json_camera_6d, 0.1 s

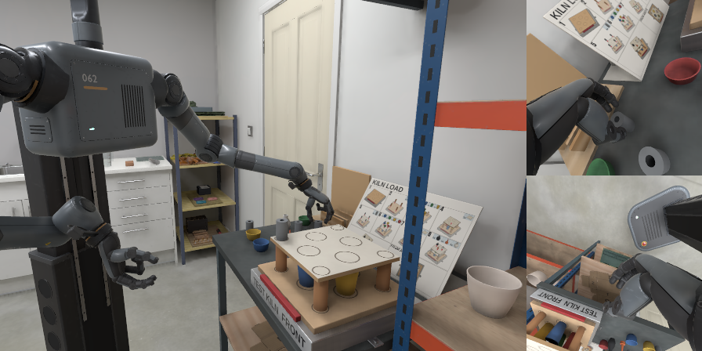R -280 235 751, 98 19 10, -21 96 18, 38, tips 17 20 123, 26 74 125, 6 74 125, -13 40 66. L 226 177 1233, 1 98 21, -97 -4 26, 42, tips 17 -18 124, 26 -76 124, 6 -77 125, -13 -41 66. Base. Camera 498, 0 -98 -21
{"right": {"position": [-0.280, 0.235, 0.751], "rotation": [0.059, 0.193, -0.979, -0.205, 0.963, 0.177], "gripper": 0.038, "thumb": [0.017, 0.020, 0.123], "index": [0.026, 0.074, 0.125], "middle": [0.006, 0.074, 0.125], "ring": [-0.013, 0.040, 0.066]}, "left": {"position": [0.226, 0.177, 1.233], "rotation": [-0.259, 0.202, -0.944, -0.966, -0.042, 0.256], "gripper": 0.042, "thumb": [0.017, -0.018, 0.124], "index": [0.026, -0.076, 0.124], "middle": [0.006, -0.077, 0.125], "ring": [-0.013, -0.041, 0.066]}, "base": [0.000, 0.000, 0.000]}

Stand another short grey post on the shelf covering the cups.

{"right": {"position": [-0.280, 0.235, 0.750], "rotation": [0.059, 0.193, -0.980, -0.205, 0.963, 0.177], "gripper": 0.038, "thumb": [0.017, 0.020, 0.123], "index": [0.026, 0.074, 0.125], "middle": [0.006, 0.074, 0.124], "ring": [-0.013, 0.040, 0.066]}, "left": {"position": [0.226, 0.194, 1.237], "rotation": [-0.259, 0.203, -0.944, -0.966, -0.041, 0.256], "gripper": 0.039, "thumb": [0.017, -0.021, 0.124], "index": [0.026, -0.074, 0.124], "middle": [0.006, -0.074, 0.125], "ring": [-0.013, -0.041, 0.066]}, "base": [0.000, 0.000, 0.000]}
